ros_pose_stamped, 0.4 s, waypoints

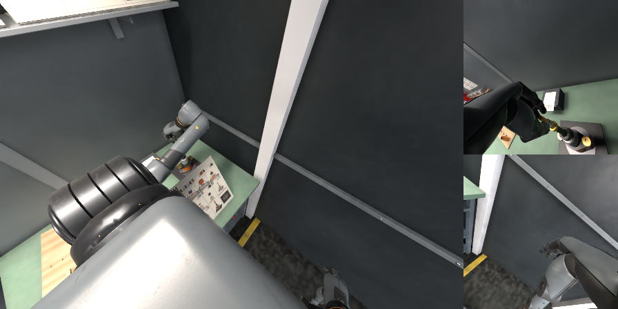R 287 -199 943, 0 1 -100, 100 0 0, 96, tips 17 -13 122, 29 106 123, 6 107 125, -18 107 121. L 348 615 1086, -2 4 -100, 59 -81 -5, 16, tips 17 -31 124, 25 -63 125, 6 -63 125, -13 -40 66. Base. Head 40 52. Camera 108 49 1655, 48 40 -78, 64 -77 0
right_pose: {position: {x: 0.2872, y: -0.1994, z: 0.9432}, orientation: {x: -0.708, y: -0.706, z: -0.004, w: 0.003}}
right_gripper: {position: 0.0960}
right_thumb: {thumb_x: 0.0168, thumb_y: -0.0128, thumb_z: 0.1219}
right_index: {index_x: 0.0291, index_y: 0.1060, index_z: 0.1235}
right_middle: {middle_x: 0.0056, middle_y: 0.1071, middle_z: 0.1246}
right_ring: {ring_x: -0.0180, ring_y: 0.1069, ring_z: 0.1211}
left_pose: {position: {x: 0.3479, y: 0.6152, z: 1.0857}, orientation: {x: -0.950, y: -0.311, z: 0.006, w: 0.023}}
left_gripper: {position: 0.0160}
left_thumb: {thumb_x: 0.0170, thumb_y: -0.0308, thumb_z: 0.1236}
left_index: {index_x: 0.0250, index_y: -0.0632, index_z: 0.1246}
left_middle: {middle_x: 0.0056, middle_y: -0.0632, middle_z: 0.1247}
left_ring: {ring_x: -0.0131, ring_y: -0.0404, ring_z: 0.0662}
base: {forward: 0.0000, left: 0.0000, turn_left: 0.000}
head: {pan: 0.698, tilt: 0.900}

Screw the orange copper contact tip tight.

right_pose: {position: {x: 0.2873, y: -0.1993, z: 0.9432}, orientation: {x: -0.708, y: -0.706, z: -0.005, w: 0.002}}
right_thumb: {thumb_x: 0.0168, thumb_y: -0.0127, thumb_z: 0.1219}
right_index: {index_x: 0.0291, index_y: 0.1059, index_z: 0.1235}
right_middle: {middle_x: 0.0056, middle_y: 0.1070, middle_z: 0.1246}
right_ring: {ring_x: -0.0180, ring_y: 0.1068, ring_z: 0.1211}
left_pose: {position: {x: 0.3483, y: 0.6167, z: 1.0845}, orientation: {x: -0.950, y: -0.311, z: 0.006, w: 0.023}}
left_gripper: {position: 0.0164}
left_thumb: {thumb_x: 0.0170, thumb_y: -0.0303, thumb_z: 0.1237}
left_index: {index_x: 0.0253, index_y: -0.0632, index_z: 0.1245}
left_middle: {middle_x: 0.0056, middle_y: -0.0633, middle_z: 0.1246}
left_ring: {ring_x: -0.0133, ring_y: -0.0407, ring_z: 0.0660}
base: {forward: -0.0001, left: 0.0001, turn_left: 0.000}
